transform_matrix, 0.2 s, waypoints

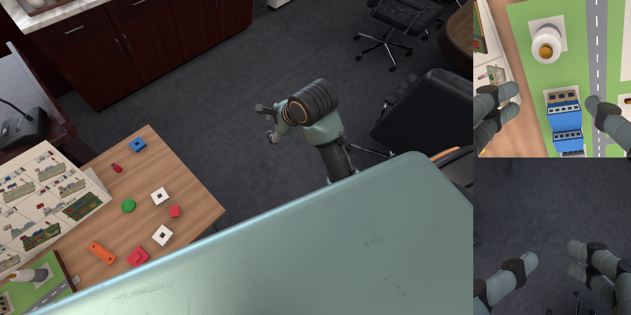R 425 -266 304, 45 0 -89, 77 -50 39, 27, tips 0 -23 145, 12 22 146, -12 22 146. L 325 621 143, -3 11 -99, -99 -13 1, 65, tips 0 41 146, 12 -40 147, -12 -41 147. Base. Camera 111 -22 830, 43 -18 -89, -38 -92 0
right matrix: 0.448 0.770 0.454 0.425 0.865 -0.502 0.000 -0.266 0.228 0.392 -0.891 0.304; gripper: 0.027; thumb: 0.000 -0.023 0.145; index: 0.012 0.022 0.146; middle: -0.012 0.022 0.146
left matrix: 0.129 -0.991 -0.026 0.325 -0.985 -0.131 0.112 0.621 -0.115 0.011 -0.993 0.143; gripper: 0.065; thumb: 0.000 0.041 0.146; index: 0.012 -0.040 0.147; middle: -0.012 -0.041 0.147
base: 0.000 0.000 0.000

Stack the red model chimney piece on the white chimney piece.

right matrix: 0.447 0.770 0.455 0.425 0.865 -0.502 0.000 -0.266 0.229 0.393 -0.891 0.304
left matrix: -0.010 -1.000 -0.019 0.353 -0.988 0.007 0.156 0.568 -0.156 0.020 -0.988 0.156; gripper: 0.042; thumb: 0.000 0.030 0.146; index: 0.012 -0.029 0.147; middle: -0.012 -0.029 0.147
